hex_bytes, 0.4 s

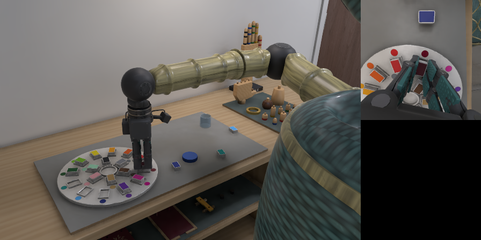R -108 523 802, 0 100 0, 9 0 -100, 20. Camera 578, 0 44 90, 100 0 0

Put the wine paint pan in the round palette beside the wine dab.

80280987C800800800DBD
